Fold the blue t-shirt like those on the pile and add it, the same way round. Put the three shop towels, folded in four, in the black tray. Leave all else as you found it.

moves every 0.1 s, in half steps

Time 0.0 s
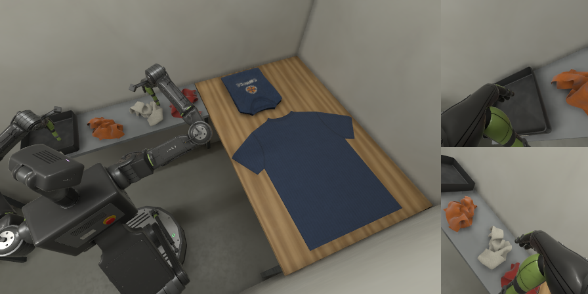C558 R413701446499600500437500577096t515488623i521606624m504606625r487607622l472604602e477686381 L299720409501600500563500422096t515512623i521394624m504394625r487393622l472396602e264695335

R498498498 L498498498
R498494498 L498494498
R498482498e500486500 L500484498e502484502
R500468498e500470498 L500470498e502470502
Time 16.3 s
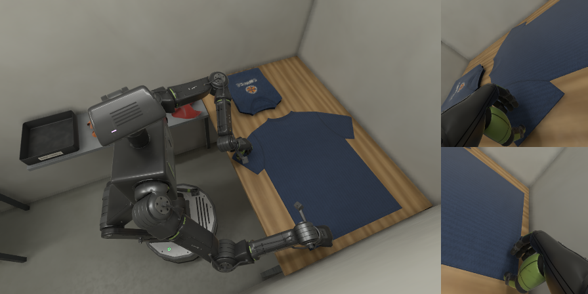C558 R593749295500600499599500516036t515522624i521572625m504573625r488573622l472575609e500725273 L526749390500600500422500437036t515478624i521428625m504428625r488427622l473425609e493683448

hold
hold
hold
R500508500 L500510502
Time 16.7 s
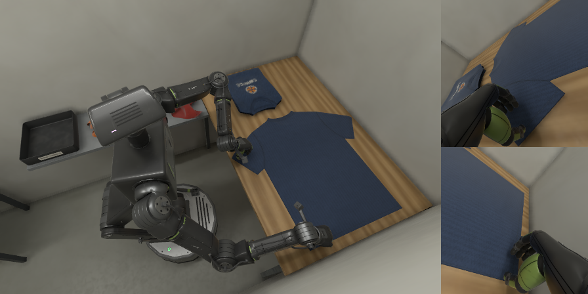C558 R593749295500600500599500516036t515522624i521572625m504573625r488573622l472575609e500725273 L525749390500600500422500437036t515478624i521428625m504428625r488427622l473425609e493683448

R502520500 L500522502
R502526502502500500500 L500528502
R502522502 L502524502
R500512502 L500514502
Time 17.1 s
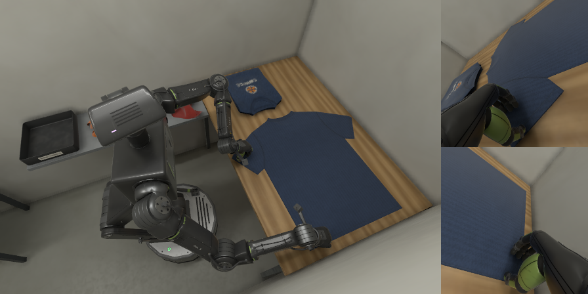C558 R594754295499600501599500516036t515522624i521572625m504573625r488573622l472575609e500726274 L526754391500600500422500437036t515478624i521428625m504428625r488427622l473425609e493686448

hold
hold
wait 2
R498500500 L498500502
R498502500 L498504502
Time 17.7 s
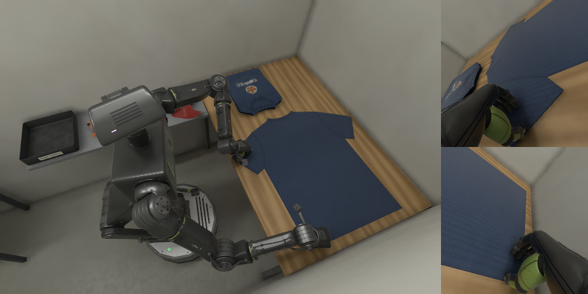C558 R594755295500600500599500516036t515522624i521572625m504573625r488573622l472575609e499726274 L526755391500600500422500437036t515478624i521428625m504428625r488427622l473425609e493686448

R498504500 L498506502
R498504502 L498504500
R498504502 L498504500
R498504502 L498504502
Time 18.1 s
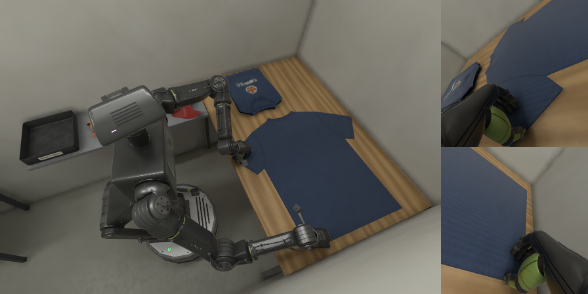C558 R594756295500600500599500516036t515522624i521572625m504573625r488573622l472575609e499727274 L526756391500600500422500437036t515478624i521428625m504428625r488427622l473425609e493687448

R498504502 L498504502
R498504502 L498504502
R498506500 L498506500
hold
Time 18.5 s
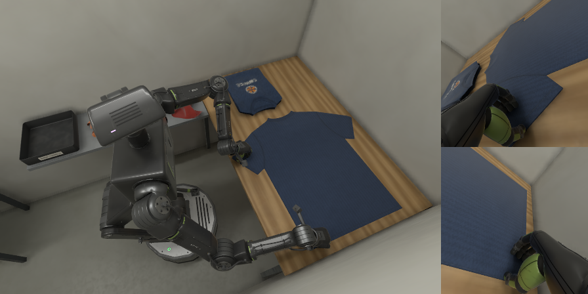C558 R594757295500600501599500516035t515522624i521572625m504572625r488573622l472575609e499727274 L526757391500600500422500437036t515478624i521428625m504428625r488427622l473425609e493688447

hold
Ri500501500 Lt500501500
Rt500505500i500496500m500496500r500495500l500496500 Lt500496500i500504500m500504500r500505500l500505500
hold
R496506502i500496500m500496500r500495500l500495500 Li500504500m500504500r500505500l500505500
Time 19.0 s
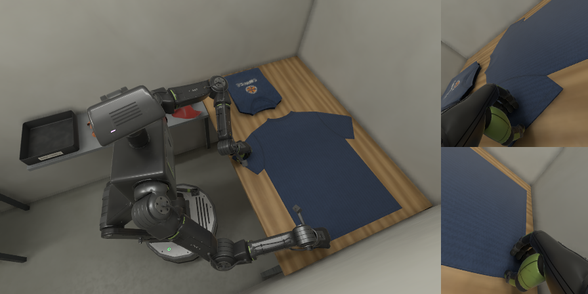C558 R595757295501600501599499516030t515525624i521569625m504569625r488569622l472572609e499727274 L526757391500600500422500437032t515477624i521430625m504431625r488431622l473429609e493688447

Rt500503500i500495500m500496500r500495500l500495500 Lt500497500i500504500m500504500r500505500l500505500
Rt500503500m500496500r500495500l500495500 Lt500497500i500504500m500504500r500505500l500505500
R496508500t500503500i500495500m500496500r500494500l500494500 Lt500496500i500505500m500505500r500505500l500505500
Rt500504500i500495500m500496500r500494500l500494500 L498504502i500505500m500505500r500505500l500505500
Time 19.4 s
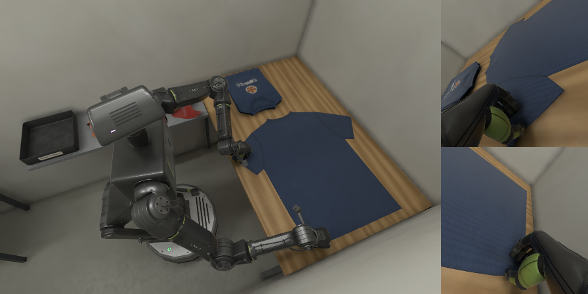C558 R595757295501600501599499516021t516528624i521564625m504565625r488562622l472564610e499727274 L526757391500600500422500437023t514474624i521435625m504436625r488438622l472436609e493688447

Ri500495500m500496500r500494500l500494500 Lt501496500i500505500m500505500r500505500l500505500
R494508500t499504500i500495500m500496500r500494500l500494500 Lt501496500i500505500m500505500r500505500l500506500
Rt499504500i500495500m500496500r500494500l501494500 Lt501496500i500505500m500505500r500505500l500506500
Rt500504500i500494500m500496500r500494500l501494500 Lt500495500i500505500m500505500r500506500l500506500
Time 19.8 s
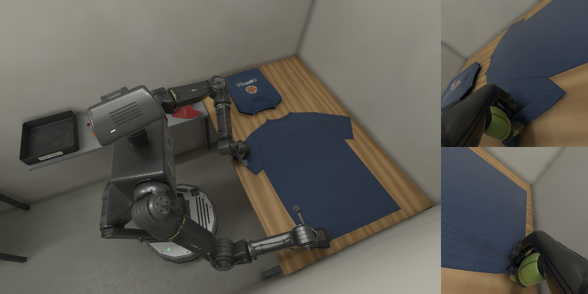C558 R595757295501600501599499516012t515533624i521559626m504560625r488554622l472556610e499727274 L526757391500600500422500437014t515470624i521441626m504442625r488445622l472443609e493688448

Rt500505500i500494500m500496500r500494500l500494500 Lt500495500i500506500m500505500r500506500l500506500
Rt500505500i500494499m500496500r500494499l500494500 L496506500500502500500t500495500i500506500m500505500r500506500l500506500
Rt500505500i500493499m500496500 Lt500495500i500506500m500505500r500505500l501505500
Rt500505500i500494499m500496500 L494504500t500494500i500507499m500505500
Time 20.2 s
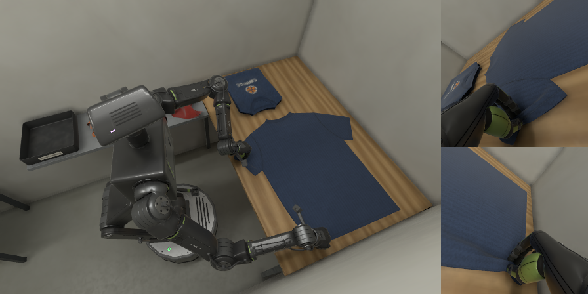C558 R595757295501600501599499516002t515537625i521553626m504555625r487547621l472550610e499727274 L526757391501600500422501437003t515465625i521447626m504447626r487452622l472450610e493688448

Rt500506499i500494499m500496500r500499500 Lt500494500i500507498m500506500
Rt500507499i500499499m500495500 Lt500493499m500506499
R496508500t500503499m500495500 Lt501490497i499506498m500503498
Rm500495500 Lt502477491i498513495m501506496
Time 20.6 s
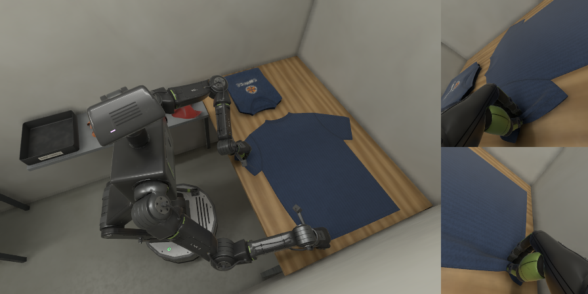C558 R595757295501600501599499516000t515538625i521554626m504551626r487547621l472550610e499727274 L526756391501600500422500437000t515464625i521449626m504449626r487453622l473451610e493688448

Rt500510497i499495499m500498499 Lt504465484i497520491m501510495
Rt502524491i499488496m500496497 Lt505462481i498522490m501511495
Rt504535483i498482492m501493495
R496506500t505537481i498480491m501491495
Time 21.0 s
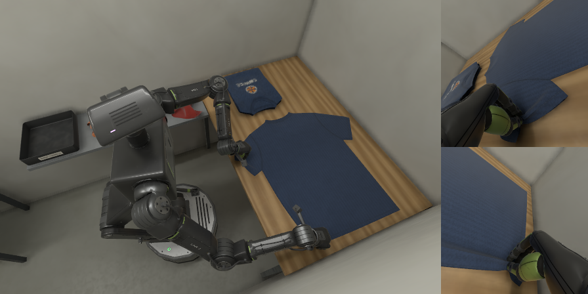C558 R595757295500600501599499516000t516540625i524552626m504550625r487547621l472550610e499727274 L526756391501600500422500437000t515463625i521450625m504450626r487453622l473451610e493688448

Rt504536481
Ri496481491
R496508500t504536481i497480490 L498506502
hold
hold
L498504502
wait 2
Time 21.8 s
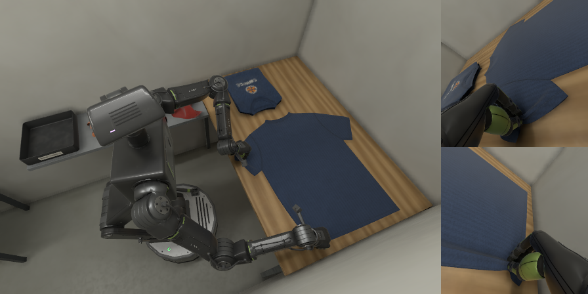C558 R594757295500600501599499516000t515541624i521553626m504550625r487547621l472550610e499727274 L526757391501600500422500437000t515463625i521450625m505450626r487453622l473451610e493688448

R496506498 L498506500
hold
hold
L498504502
hold
R496508500
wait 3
R494502498 L494500500
R490496497498500502500 L490494499
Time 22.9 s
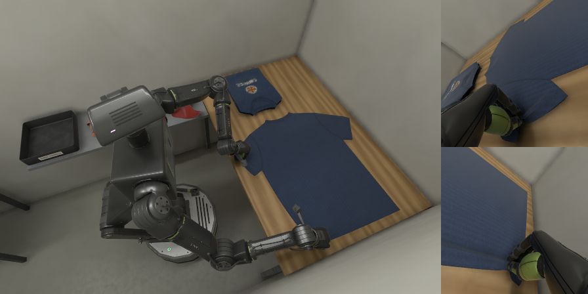C558 R594757295500600501599500516000t515541624i521553626m504550625r487547621l472550610e499727274 L526756391500600500422500437000t515463625i521450626m505450626r487453622l473451610e493688448

R486490497 L486488499500498502500
R482486499 L482484499
R478488499 L478488499500502502500m500510494
R476492499 L476494499498504502500
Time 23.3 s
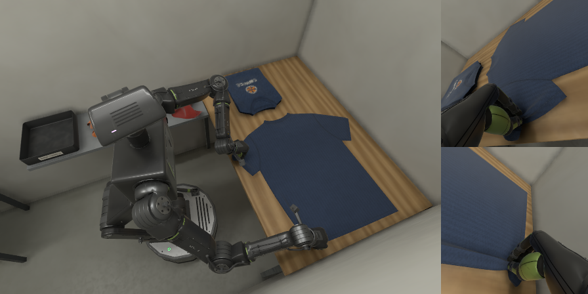C558 R590755295500600500599500516000t515541624i521553626m504550625r487547622l472550610e497728272 L522754390499600500422499438000t515462625i521450626m502452625r487453622l473451610e493687448

R474498496 L474496498498504504500
R474498496 L474498496498502504500i497522489
R474496496 L474498496496504506500
R472496496 L472498496496504506500
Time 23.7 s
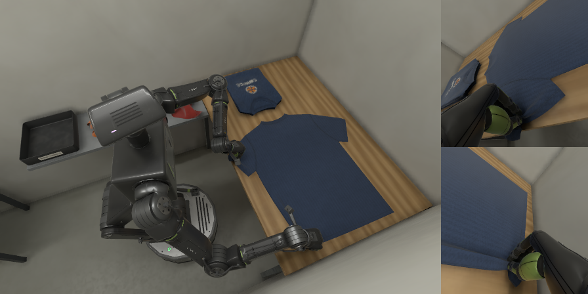C558 R585755294500600500599500516000t515541624i521553626m504550625r487547621l472550610e493730270 L517754389495600497420495440000t515461625i522449626m502452625r487453622l473451610e492688450

R470498498 L470498496498504504500
R470498498 L470498496498504504500
R468498496 L470498498496504504500e496500506
R466498494 L468498498496504504500e496500506
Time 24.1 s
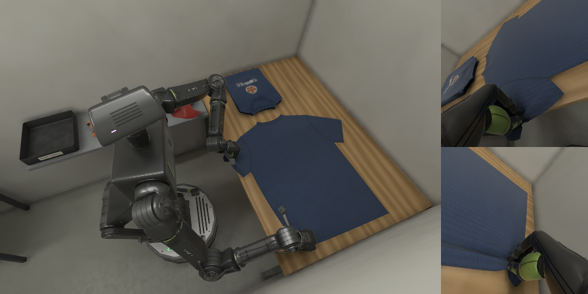C558 R579755293500600500599500516000t515541624i521553626m504550625r487547621l472550610e488733267 L511754388493600495419491442000t515461625i522449626m502452625r487453622l473451610e491688451

R464496496 L466498496498504504500e500498502
R464496496 L464498496498504506500
R466498496 L466498496
R468498496 L470498496498502504500
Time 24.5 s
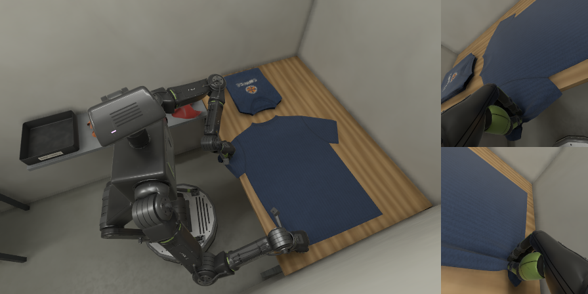C558 R572755292500600500599500516000t515541624i521553626m504550625r487547621l472550610e483735263 L503754387489599494418488444000t515461625i522449626m502452625r487453622l473451610e491689451

R472498498 L474500496498502504500
R478498499 L480500499498502502500
R488498499498500500500 L488498499
R496498500
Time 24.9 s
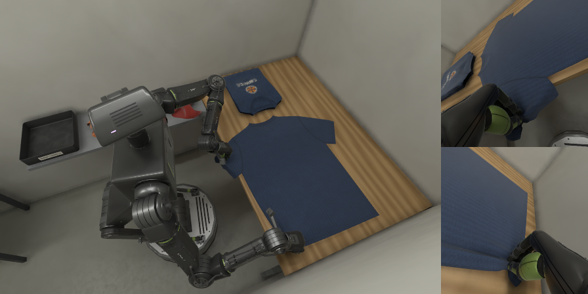C558 R568755291500600500599500516000t515541624i521553626m504550625r487547621l472550610e479736262 L500754387488599493417486446000t515461625i522449626m502452625r487453622l473451610e490690451

hold
hold
hold
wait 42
R500494502500500502500 L502490502498502500500
